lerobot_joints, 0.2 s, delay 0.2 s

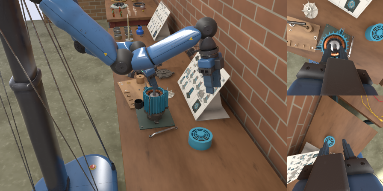R joints 8 36 83 -10 -107 36, 652 -334 382, 17 -19 -97, -74 -67 0, 46. L joints -35 7 94 -15 -88 50, 482 3 212, 33 9 -94, 27 -96 1, 27. Torso joints 845. Base. Camera 284 -1138 906, 11 83 -55, 99 -14 -2
{"right_j1.pos": 7.9, "right_j2.pos": 36.0, "right_j3.pos": 82.9, "right_j4.pos": -10.2, "right_j5.pos": -107.2, "right_j6.pos": 35.8, "right_grip.pos": 49, "left_j1.pos": -35.3, "left_j2.pos": 7.3, "left_j3.pos": 94.3, "left_j4.pos": -15.3, "left_j5.pos": -88.4, "left_j6.pos": 49.8, "left_grip.pos": 29, "t1.pos": 845.0, "forward.pos": 0.0, "left.pos": 0.0, "turn_left.pos": 0.0}

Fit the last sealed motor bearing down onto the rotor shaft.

{"right_j1.pos": 7.9, "right_j2.pos": 36.0, "right_j3.pos": 82.8, "right_j4.pos": -10.2, "right_j5.pos": -107.1, "right_j6.pos": 35.9, "right_grip.pos": 49, "left_j1.pos": -34.5, "left_j2.pos": 5.3, "left_j3.pos": 103.3, "left_j4.pos": -15.2, "left_j5.pos": -95.6, "left_j6.pos": 47.6, "left_grip.pos": 47, "t1.pos": 845.0, "forward.pos": 0.1, "left.pos": 0.0, "turn_left.pos": 0.0}
